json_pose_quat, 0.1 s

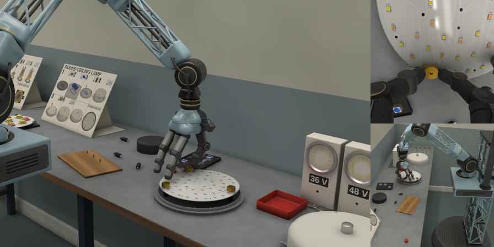R 614 -198 63, 1 0 -100, -96 26 -1, 19, tips 0 -23 176, 30 97 176, 0 19 178, -30 95 177. Camera -480 -1001 570, 77 58 -27, 61 -80 2
{"arm": {"position": [0.614, -0.198, 0.063], "rotation": [0.005, -0.607, 0.795, -0.003], "gripper": 0.019, "thumb": [0.000, -0.023, 0.176], "index": [0.030, 0.097, 0.176], "middle": [0.000, 0.019, 0.178], "ring": [-0.030, 0.095, 0.177]}}

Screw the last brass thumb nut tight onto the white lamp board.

{"arm": {"position": [0.613, -0.198, 0.066], "rotation": [0.001, -0.705, 0.709, -0.001], "gripper": 0.020, "thumb": [0.000, -0.024, 0.176], "ring": [-0.030, 0.094, 0.177]}}
